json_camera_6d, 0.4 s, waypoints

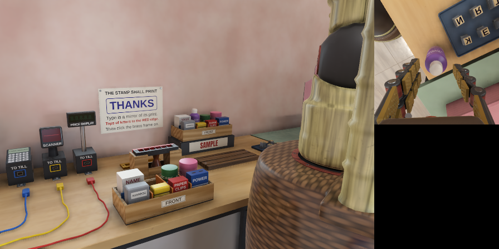R 516 29 999, 0 97 24, -8 -24 97, 57. Camera 1179, 1 -98 -22
{"arm": {"position": [0.516, 0.029, 0.999], "rotation": [-0.997, 0.014, -0.074, -0.076, -0.236, 0.969], "gripper": 0.057}}

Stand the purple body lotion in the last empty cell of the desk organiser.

{"arm": {"position": [0.515, 0.039, 1.000], "rotation": [-0.997, 0.013, -0.074, -0.075, -0.237, 0.968], "gripper": 0.040}}
